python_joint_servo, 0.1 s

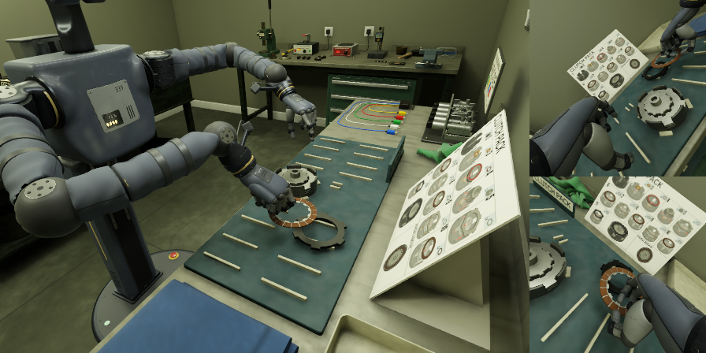R joints 75 24 -80 94 48 -72 68, 591 -7 68, -6 12 -99, 99 12 -4, 6, tips 18 31 107, 18 60 108, 6 45 64, -10 42 57, -22 42 52. L joints 86 79 -92 113 77 -35 16, 543 305 123, 20 -13 -97, -88 41 -23, 47, tips 15 -4 123, 15 -89 124, 6 -44 74, -10 -40 66, -22 -39 60. Torso joints 645. Base. Camera 856 -522 513, -41 75 -52, 89 45 -6
right.servo_j([1.301, 0.416, -1.403, 1.645, 0.835, -1.265, 1.180])
right.gripper.move(0.006)
right.move_thumb(0.018, 0.031, 0.107)
right.move_index(0.018, 0.060, 0.108)
right.move_middle(0.006, 0.045, 0.064)
right.move_ring(-0.010, 0.042, 0.057)
right.move_little(-0.022, 0.042, 0.052)
left.servo_j([1.492, 1.377, -1.605, 1.975, 1.336, -0.603, 0.277])
left.gripper.move(0.047)
left.move_thumb(0.015, -0.004, 0.123)
left.move_index(0.015, -0.089, 0.124)
left.move_middle(0.006, -0.044, 0.074)
left.move_ring(-0.010, -0.040, 0.066)
left.move_little(-0.022, -0.039, 0.060)
torso.move(0.645)
base.move(0.000, 0.000, 0.000)

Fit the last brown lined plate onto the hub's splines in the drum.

right.servo_j([1.315, 0.302, -1.396, 1.624, 0.832, -1.330, 1.218])
right.gripper.move(0.000)
right.move_thumb(0.019, 0.039, 0.102)
right.move_index(0.020, 0.049, 0.103)
right.move_middle(0.006, 0.044, 0.064)
right.move_little(-0.021, 0.041, 0.052)
left.servo_j([1.462, 1.473, -1.587, 1.984, 1.246, -0.465, 0.331])
left.move_little(-0.021, -0.039, 0.060)
